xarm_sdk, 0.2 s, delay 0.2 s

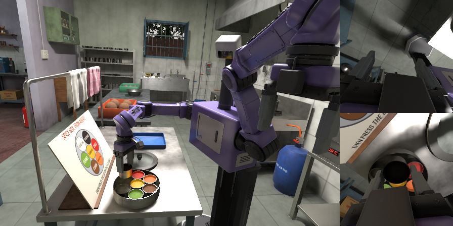R 522 -56 107, 0 -1 -100, -77 -64 1, 61. L 340 479 453, 0 0 -100, 0 -100 0, 94. Base. Camera 684 663 573, -43 -86 -28, -90 44 6
right.set_servo_cartesian([522.0, -55.8, 106.7, 179.6, -0.1, -50.2])
right.set_gripper_position(552)
left.set_servo_cartesian([340.1, 478.9, 452.9, -180.0, 0.0, 0.0])
left.set_gripper_position(850)
base.move(0.0, 0.0, 0.0)

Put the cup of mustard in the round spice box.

right.set_servo_cartesian([527.0, -48.5, 102.6, 179.9, -0.2, -50.2])
right.set_gripper_position(527)
left.set_servo_cartesian([339.9, 478.8, 453.1, -180.0, 0.0, 0.0])
base.move(0.0, 0.1, 0.0)
